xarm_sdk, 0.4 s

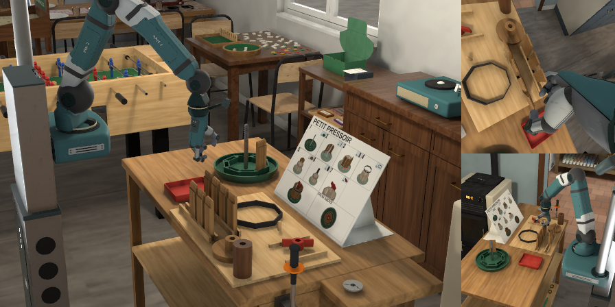R 418 -246 1074, 55 25 -80, -72 -34 -60, 22, tips 16 21 106, 17 72 107, 6 43 74. Base. Camera -367 -2143 1882, 38 85 -37, 91 -41 0
arm.set_servo_cartesian([417.9, -246.2, 1073.6, -142.9, -0.1, -65.1])
arm.set_gripper_position(192)
arm.move_thumb(16.4, 21.1, 106.2)
arm.move_index(16.6, 72.3, 107.2)
arm.move_middle(6.0, 43.2, 74.1)
base.move(0.0, 0.0, 0.0)

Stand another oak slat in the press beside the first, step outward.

arm.set_servo_cartesian([357.5, -292.4, 1039.9, -143.3, 0.1, -87.2])
arm.set_gripper_position(194)
arm.move_thumb(16.6, 21.1, 106.2)
arm.move_index(16.7, 72.8, 107.1)
arm.move_middle(6.0, 43.2, 74.2)
base.move(0.2, 0.0, 0.0)
